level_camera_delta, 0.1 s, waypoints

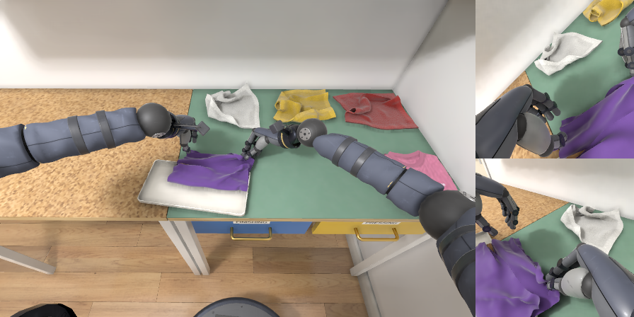R 29 566 457, -55 80 -23, -38 0 92, 0, tips 14 44 125, 22 54 127, 4 53 127, -13 47 122, -27 49 109. L -147 532 471, 0 100 1, -17 1 -98, 28, tips 15 -25 124, 21 -68 125, 4 -68 125, -12 -68 122, -28 -71 109. Base. Head 5 52. Camera 1401, 0 79 62, 100 0 0

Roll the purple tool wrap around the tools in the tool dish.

R500499501t504525490i498483493m501492496l500500500 L484508508500501500501t500500500i500500500m500500500r500500500l500500500 B500500500 E497498
